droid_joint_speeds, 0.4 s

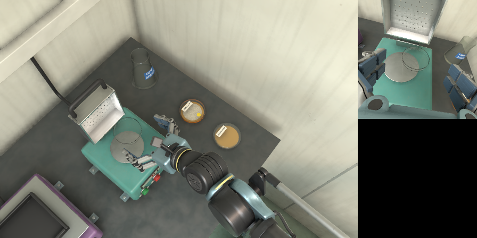R joints 10 -25 107 17 31 -20, 788 -56 1008, 87 0 -50, 0 -100 1, 120. Camera 479 141 1884, 27 -32 -91, -77 -64 -1

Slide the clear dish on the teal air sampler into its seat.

[-0.07, 0.44, 0.36, -0.12, -0.02, 0.13, 0.10]
